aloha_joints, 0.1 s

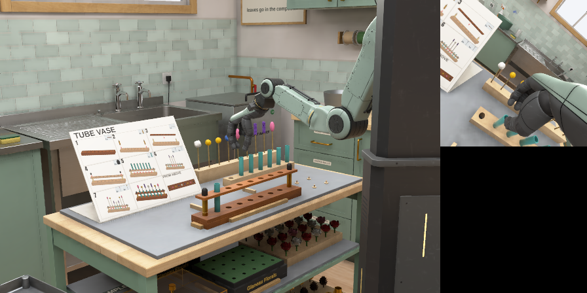R joints -37 19 90 6 -69 -9, 568 410 159, 4 4 -100, 71 71 6, 26, tips 19 34 149, 31 79 150, 8 79 150, -13 48 80. Torso joints 812. Base. Camera -1382 484 592, 98 0 -22, 0 -100 -1
[-0.638, 0.332, 1.574, 0.103, -1.205, -0.149, 0.23, 0.019, 0.034, 0.149, 0.031, 0.079, 0.150, 0.008, 0.079, 0.150, -0.013, 0.048, 0.080, 0.812, 0.000, 0.000, 0.000]

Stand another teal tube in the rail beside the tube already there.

[-0.634, 0.324, 1.516, 0.104, -1.132, -0.161, 0.23, 0.020, 0.034, 0.149, 0.031, 0.079, 0.150, 0.008, 0.079, 0.150, -0.013, 0.048, 0.080, 0.812, 0.000, 0.000, 0.000]
